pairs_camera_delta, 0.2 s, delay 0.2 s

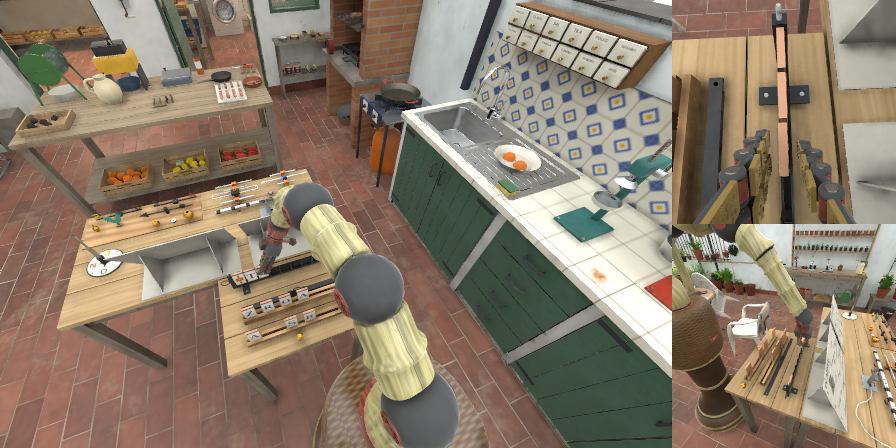R -306 181 1144, -39 70 59, -36 -71 61, 26. Base. Camera 1102, 0 -64 -77

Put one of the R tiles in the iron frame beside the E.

position x=+6 y=-19 z=-55 | base forward=+0 left=+0 turn_left=+0.0
